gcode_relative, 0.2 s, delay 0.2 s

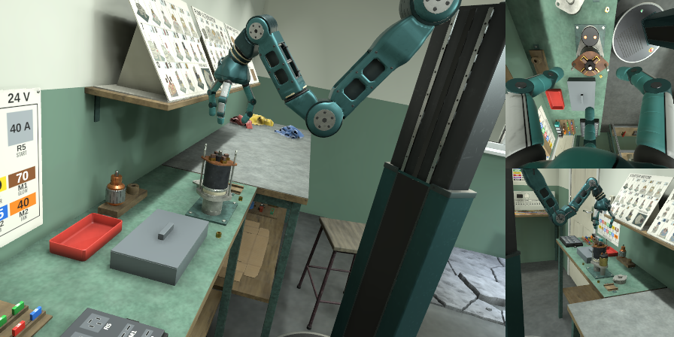R 428 -243 301, 1 0 -100, -46 89 0, 91, tips 0 -54 153, 47 27 152, -46 27 152. Base. Camera 746 628 462, -42 -85 -31, -91 38 18

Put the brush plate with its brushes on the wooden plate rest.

G91 G1 X0.3 Y0.0 Z-20.9 A0.0 B0.0 C0.0 S91.1
